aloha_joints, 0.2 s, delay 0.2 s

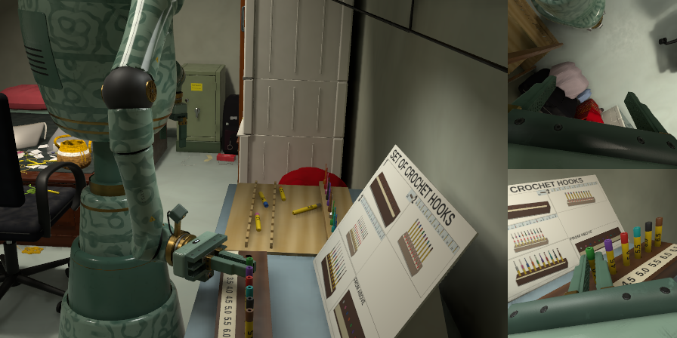R joints -44 32 -19 60 -43 -103 24, -39 -616 87, 38 -92 0, -92 -38 0, 11. L joints -6 3 -8 109 46 -125 53, 300 211 83, 0 0 -100, 0 100 0, 110. Torso joints 500. Base. Camera -597 -1326 566, 59 74 -31, 78 -62 2
[-0.113, 0.055, -0.145, 1.898, 0.798, -2.179, 0.922, 1.00, -0.769, 0.563, -0.337, 1.053, -0.751, -1.798, 0.418, 0.10, 0.500, 0.000, 0.000, 0.000]

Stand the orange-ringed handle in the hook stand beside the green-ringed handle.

[-0.113, 0.055, -0.145, 1.898, 0.798, -2.180, 0.922, 1.00, -0.769, 0.562, -0.337, 1.053, -0.752, -1.798, 0.418, 0.22, 0.500, 0.000, 0.000, 0.000]
